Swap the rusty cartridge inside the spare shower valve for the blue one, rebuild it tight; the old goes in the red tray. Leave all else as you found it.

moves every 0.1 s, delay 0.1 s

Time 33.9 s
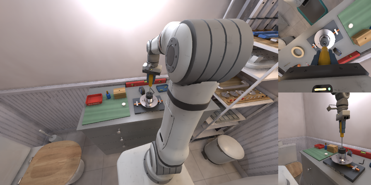C544 R522599383500600500403500526027e526513294

hold
hold
R500500500
R500498500500503500500
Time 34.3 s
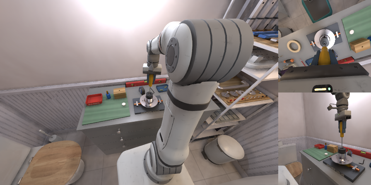C544 R522599383500600500401500513027e526513294

R500497500500523500500
R500498500500546500500
R500499500500558500500
R500500500500560500500
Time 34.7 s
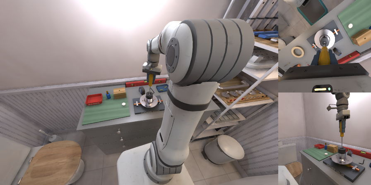C544 R522598383500600500410500544027e526513293

R500500500501560500500
R500500500500560500500
R500499500500560500500
R500500500500560500500
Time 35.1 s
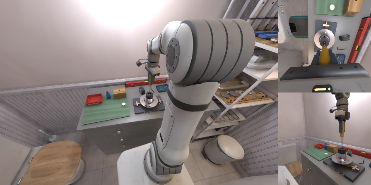C544 R522598383500600500476500597027e526513293

R500500500500560499500
R500500500500561500500
R500500500500561500500
R500499500500560500500
